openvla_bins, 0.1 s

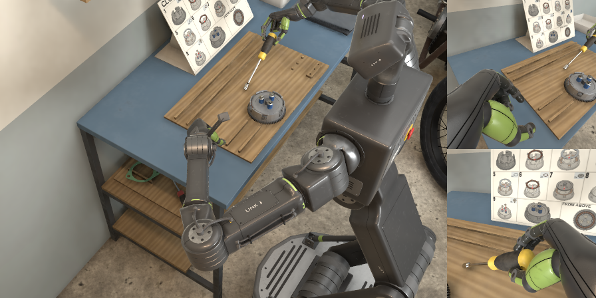R 170 -396 2006, -38 90 23, -84 -44 32, 24, tips 16 27 124, 24 66 125, 7 65 125, -10 43 56, -22 42 50. L -20 -38 1617, 50 19 85, 61 62 -50, 23, tips 15 -20 124, 15 -73 125, 7 -44 74, -10 -41 66, -21 -39 60. Base. Camera 1434, 1 -63 -78

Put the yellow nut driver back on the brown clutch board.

130 132 142 128 128 128 23 128 128 128 128 128 128 128 128 128 128 128 128 128 128 128 128 128 128 128 128 128 61 128 128 128 128 128 128 128 128 128 128 128 128 128 128 128 128 128 128
